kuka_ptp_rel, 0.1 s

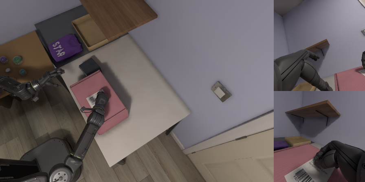R joints 65 18 -63 59 96 -32 0, 689 21 185, 2 66 -75, 88 35 33, 0, tips 13 36 104, 20 44 105, 5 41 105, -8 35 51, -18 34 46. L joints 28 51 -41 132 -19 -63 89, 552 187 270, 79 -20 -58, -61 -28 -74, 81, tips 13 11 103, 20 -89 104, 6 -90 105, -8 -34 56, -18 -33 50. Torso joints 715. Base. Camera 655 -450 1169, 22 34 -91, 84 -55 0

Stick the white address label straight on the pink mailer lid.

R: PTP_REL {A1 -0.56, A2 -0.21, A3 0.17, A4 -0.33, A5 0.06, A6 0.22, A7 -0.64}
L: PTP_REL {A1 0.06, A2 -0.04, A3 0.01, A4 -0.14, A5 0.09, A6 0.08, A7 -0.01}
L: GRIP(80.2)
